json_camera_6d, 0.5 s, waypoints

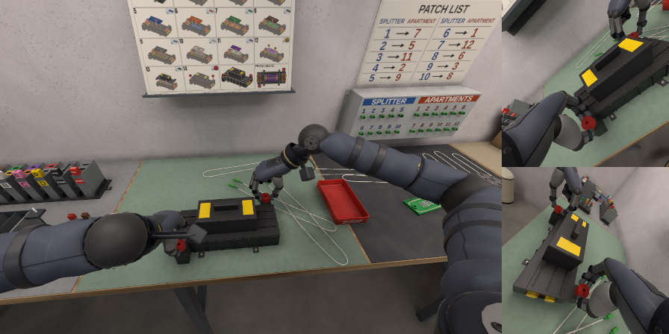R 45 87 608, 0 78 63, -99 -8 11, 19, tips 16 30 124, 24 64 125, 6 64 126, -9 40 59, -21 40 53. L -173 186 484, 1 78 62, 6 62 -78, 19, tips 15 -31 124, 24 -66 125, 6 -64 125, -10 -40 58, -21 -40 52. Base. Head -20 39. Camera 518, 0 -78 -62
{"right": {"position": [0.045, 0.087, 0.608], "rotation": [-0.134, 0.622, -0.771, -0.991, -0.082, 0.106], "gripper": 0.019, "thumb": [0.016, 0.030, 0.124], "index": [0.024, 0.064, 0.125], "middle": [0.006, 0.064, 0.126], "ring": [-0.009, 0.040, 0.059], "little": [-0.021, 0.040, 0.053]}, "left": {"position": [-0.173, 0.186, 0.484], "rotation": [0.998, -0.041, 0.043, 0.059, 0.621, -0.781], "gripper": 0.019, "thumb": [0.015, -0.031, 0.124], "index": [0.024, -0.066, 0.125], "middle": [0.006, -0.064, 0.125], "ring": [-0.010, -0.040, 0.058], "little": [-0.021, -0.040, 0.052]}, "base": [0.000, 0.000, 0.000], "head": [-0.357, 0.675]}

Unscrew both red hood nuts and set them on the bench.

{"right": {"position": [0.046, 0.086, 0.608], "rotation": [0.437, 0.563, -0.701, -0.899, 0.275, -0.340], "gripper": 0.019, "thumb": [0.016, 0.028, 0.124], "index": [0.024, 0.065, 0.125], "middle": [0.006, 0.065, 0.126], "ring": [-0.010, 0.040, 0.058], "little": [-0.021, 0.040, 0.053]}, "left": {"position": [-0.172, 0.185, 0.484], "rotation": [0.797, -0.376, 0.472, 0.604, 0.497, -0.623], "gripper": 0.019, "thumb": [0.014, -0.030, 0.124], "index": [0.024, -0.067, 0.125], "middle": [0.006, -0.066, 0.125], "ring": [-0.010, -0.040, 0.057], "little": [-0.021, -0.040, 0.052]}, "base": [0.000, 0.000, 0.000], "head": [-0.356, 0.675]}
